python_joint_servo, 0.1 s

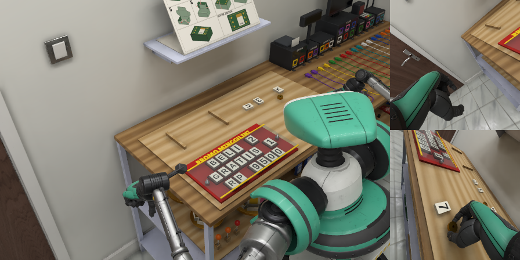R joints 139 110 -117 95 110 -77 -58, 399 -525 864, 1 1 -100, 73 68 1, 11, tips 15 27 124, 16 63 125, 7 44 71, -10 40 63, -21 39 57. L joints 100 110 -67 126 91 -70 19, 415 417 983, -1 0 -100, -100 0 1, 25, tips 15 -19 125, 15 -74 125, 6 -44 75, -10 -40 66, -22 -39 60. Torso joints 162. Base. Camera -317 776 1898, 62 -48 -62, -64 -77 -5
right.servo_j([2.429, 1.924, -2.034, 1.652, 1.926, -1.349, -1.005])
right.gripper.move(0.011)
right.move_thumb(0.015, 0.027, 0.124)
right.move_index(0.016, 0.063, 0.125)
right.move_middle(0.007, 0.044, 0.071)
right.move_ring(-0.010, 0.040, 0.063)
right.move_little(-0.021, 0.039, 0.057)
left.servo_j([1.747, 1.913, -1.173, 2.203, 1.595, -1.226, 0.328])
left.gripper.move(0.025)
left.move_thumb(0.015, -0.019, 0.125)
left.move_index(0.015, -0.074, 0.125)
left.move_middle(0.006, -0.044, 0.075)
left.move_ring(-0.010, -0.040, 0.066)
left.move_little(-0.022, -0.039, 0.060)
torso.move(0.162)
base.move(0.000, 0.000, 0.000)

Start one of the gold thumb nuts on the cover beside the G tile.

right.servo_j([2.429, 1.925, -2.015, 1.657, 1.927, -1.362, -0.995])
right.gripper.move(0.000)
right.move_thumb(0.017, 0.044, 0.119)
right.move_index(0.018, 0.050, 0.121)
right.move_middle(0.007, 0.044, 0.069)
right.move_ring(-0.010, 0.040, 0.061)
right.move_little(-0.021, 0.040, 0.055)
left.servo_j([1.747, 1.914, -1.172, 2.203, 1.596, -1.226, 0.327])
left.move_thumb(0.015, -0.018, 0.124)
left.move_index(0.015, -0.075, 0.125)
left.move_ring(-0.011, -0.041, 0.066)
left.move_little(-0.021, -0.039, 0.059)
